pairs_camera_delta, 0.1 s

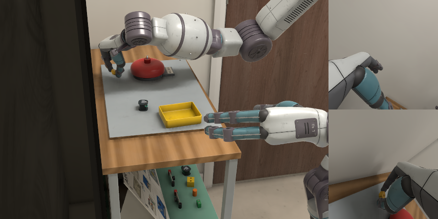R -174 -139 1489, 0 69 72, -70 -52 49, 9, tips 23 37 153, 23 77 155, 9 56 79. L 147 13 849, -63 -7 77, 77 -17 61, 119, tips 21 13 152, 30 -130 154, 6 -130 154. Base. Camera 684, 0 -86 -51

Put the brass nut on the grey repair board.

R: position x=+8 y=+10 z=-13 rotation rx=+3.6 ry=-0.6 rz=-8.8 grip=-9 thumb thumb_x=+0 thumb_y=+6 thumb_z=-2 index index_x=+1 index_y=-7 index_z=-2 middle middle_x=+0 middle_y=+0 middle_z=+1 | L: position x=+0 y=+0 z=+0 | base forward=+0 left=+0 turn_left=+0.0
